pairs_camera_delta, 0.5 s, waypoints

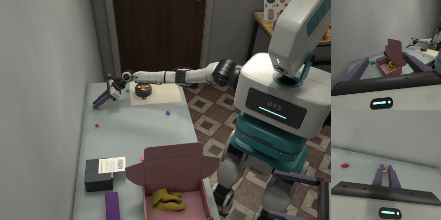R -391 -30 1619, -75 58 31, -20 -65 73, 18. L 330 250 868, -93 -15 35, 35 -67 65, 128. Base. Camera 1085, 0 -74 -67

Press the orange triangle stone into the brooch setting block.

R: position x=+0 y=-8 z=-7 grip=-18 | L: position x=+0 y=+0 z=+0 | base forward=-1 left=+0 turn_left=+0.0
